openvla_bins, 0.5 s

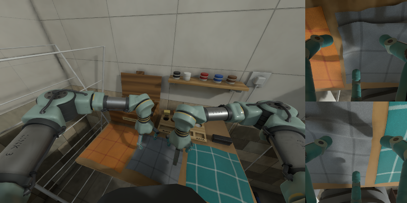R 121 251 506, 0 83 55, 63 43 -65, 90, tips 0 -53 146, 46 27 147, -46 27 147. L -40 209 565, 0 83 55, 99 -8 11, 87, tips 0 52 147, 45 -26 147, -45 -26 147. Base. Head -3 33. Camera 532, 0 -83 -55

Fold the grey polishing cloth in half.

127 130 129 127 130 129 165 128 127 128 128 128 128 128 128 128 127 131 128 128 127 127 166 128 128 128 128 128 128 128 128 128 128 128 128 128 128
